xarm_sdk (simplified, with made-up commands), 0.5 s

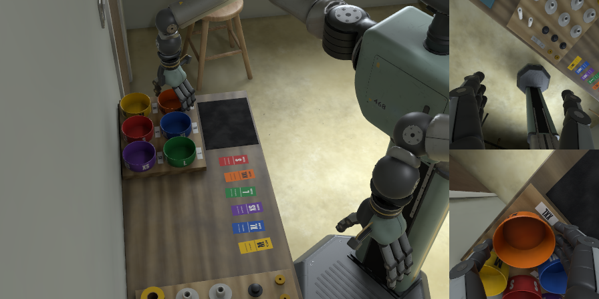R 299 -704 870, 1 0 -100, -29 96 0, 104, tips 0 -61 145, 23 59 147, 0 60 147, -23 59 147. L 448 185 1183, 0 0 -100, 0 -100 0, 126, tips 0 76 145, 23 -74 147, 0 -74 147, -23 -74 147. Base. Camera 1073 473 2172, -43 -51 -74, -76 65 0
right.set_servo_cartesian([299.0, -704.1, 870.0, -179.8, 0.8, -162.9])
right.set_gripper_position(699)
right.move_thumb(0.0, -61.2, 144.9)
right.move_index(23.0, 58.5, 147.0)
right.move_middle(0.0, 60.2, 146.8)
right.move_ring(-23.0, 59.1, 147.0)
left.set_servo_cartesian([448.1, 185.1, 1183.0, -180.0, 0.2, 0.1])
left.set_gripper_position(850)
left.move_thumb(0.0, 75.7, 144.9)
left.move_index(23.0, -74.0, 146.6)
left.move_middle(0.0, -74.0, 146.6)
left.move_ring(-23.0, -74.0, 146.6)
base.move(0.0, 0.0, 0.0)

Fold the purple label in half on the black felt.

right.set_servo_cartesian([298.2, -704.1, 906.6, -179.8, 0.8, -162.9])
right.move_thumb(0.0, -61.7, 144.8)
right.move_index(23.0, 59.0, 146.9)
right.move_middle(0.0, 59.7, 146.7)
right.move_ring(-23.0, 59.5, 146.9)
left.set_servo_cartesian([448.1, 185.2, 1183.0, -180.1, 0.2, 0.1])
base.move(0.1, 0.1, 0.0)
